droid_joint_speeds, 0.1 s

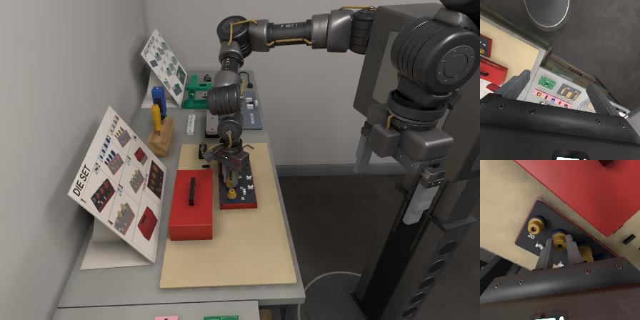R joints 83 37 -114 105 -63 -12 -58, 462 -269 66, 0 0 -100, 56 -83 0, 23. L joints 146 34 -121 136 -60 34 -171, 370 230 422, 0 0 -100, 0 100 0, 110. Torso joints 873. Base. Camera 713 523 755, -27 -76 -59, -95 32 2

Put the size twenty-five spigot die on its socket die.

[0.00, 0.00, 0.00, 0.01, 0.00, -0.01, 0.01, 0.65, 0.01, 0.00, 0.00, 0.01, 0.00, 0.00, 0.01, 0.00, 0.000, 0.000, 0.000, 0.00]
